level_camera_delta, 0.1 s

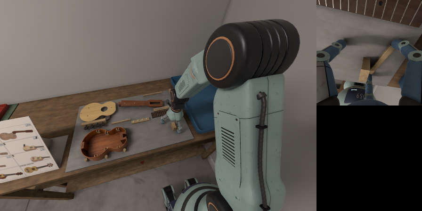R 92 640 387, -3 100 1, 100 3 -5, 113, tips 0 -64 147, 55 30 147, -58 33 146. Base. Camera 667, 0 77 64, 100 0 0

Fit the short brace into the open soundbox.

R499494500500500501484t500500500i493498501m507496501 B500500500
